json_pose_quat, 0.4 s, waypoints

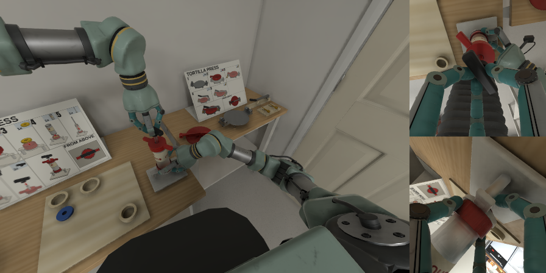R 502 -11 53, 32 72 -61, -92 8 -38, 61, tips 0 -33 146, 31 18 147, -37 28 148. L 498 7 261, 0 0 -100, 56 -83 0, 14, tips 0 20 146, 9 -8 144, -10 -7 143. Base. Camera 103 -29 574, 68 -25 -69, -35 -94 0
{"right": {"position": [0.502, -0.011, 0.053], "rotation": [0.415, -0.664, 0.606, 0.142], "gripper": 0.061, "thumb": [0.000, -0.033, 0.146], "index": [0.031, 0.018, 0.147], "middle": [-0.037, 0.028, 0.148]}, "left": {"position": [0.498, 0.007, 0.261], "rotation": [0.002, 0.956, 0.294, -0.001], "gripper": 0.014, "thumb": [0.000, 0.020, 0.146], "index": [0.009, -0.008, 0.144], "middle": [-0.010, -0.007, 0.143]}, "base": [0.000, 0.000, 0.000]}

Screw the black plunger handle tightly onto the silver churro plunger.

{"right": {"position": [0.502, -0.011, 0.052], "rotation": [0.416, -0.664, 0.605, 0.141], "gripper": 0.046, "thumb": [0.000, -0.018, 0.140], "middle": [-0.019, 0.011, 0.144]}, "left": {"position": [0.502, 0.008, 0.255], "rotation": [0.001, 0.992, -0.127, -0.005], "gripper": 0.000, "thumb": [0.000, 0.001, 0.137], "index": [0.008, 0.007, 0.139], "middle": [-0.007, 0.006, 0.138]}}
